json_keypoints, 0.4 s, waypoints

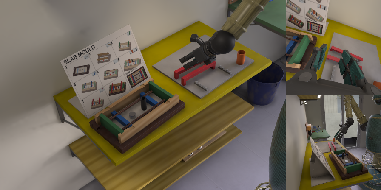R 635 -97 159, 68 -12 -73, -17 -98 0, 47. Base. Camera -64 958 1141, 50 -54 -68, -77 -63 -7
{"arm": {"points": [553.4, -83.3, 246.2, 640.5, -64.2, 159.1, 628.8, -130.5, 158.8]}, "base": [0.0, 0.0, 0.000]}

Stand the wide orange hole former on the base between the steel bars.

{"arm": {"points": [522.2, -191.8, 221.7, 608.4, -209.2, 133.4, 571.1, -265.2, 133.6]}, "base": [-0.1, 0.0, 0.000]}
